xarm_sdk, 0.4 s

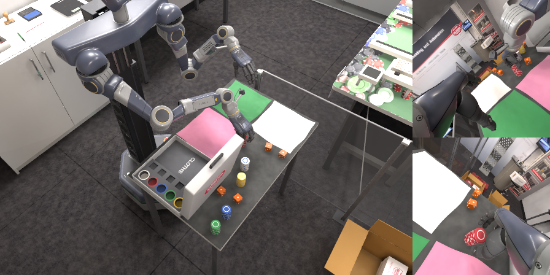R 564 166 68, 0 0 -100, 100 0 0, 53, tips 15 14 125, 23 81 126, 6 82 125, -10 41 66, -21 39 59. L 407 361 202, 32 -9 -94, -91 24 -34, 96, tips 15 12 123, 21 -106 124, 4 -106 125, -13 -107 122, -28 -104 102. Base. Camera 1052 -637 1284, -40 45 -80, 76 65 -2
right.set_servo_cartesian([564.0, 165.5, 67.6, -179.8, 0.1, 90.0])
right.set_gripper_position(468)
right.move_thumb(15.2, 13.7, 124.6)
right.move_index(23.5, 81.4, 125.5)
right.move_middle(6.1, 81.5, 125.2)
right.move_ring(-9.9, 40.6, 65.6)
right.move_little(-20.9, 39.1, 59.1)
left.set_servo_cartesian([407.1, 361.2, 202.2, -160.3, -0.1, -105.0])
left.set_gripper_position(850)
left.move_thumb(15.0, 12.0, 123.1)
left.move_index(21.1, -105.7, 124.2)
left.move_middle(4.0, -106.2, 125.3)
left.move_ring(-12.6, -106.9, 121.5)
left.move_little(-28.2, -104.4, 102.2)
base.move(0.0, 0.0, 0.0)

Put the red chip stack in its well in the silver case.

right.set_servo_cartesian([563.5, 165.1, 58.7, -179.9, -0.1, 90.0])
right.set_gripper_position(502)
right.move_thumb(15.3, 10.8, 124.4)
right.move_index(23.5, 82.7, 125.5)
right.move_middle(6.1, 82.7, 125.8)
right.move_ring(-9.9, 40.1, 65.9)
right.move_little(-21.2, 39.1, 59.4)
left.set_servo_cartesian([407.2, 361.1, 202.2, -160.3, -0.1, -105.0])
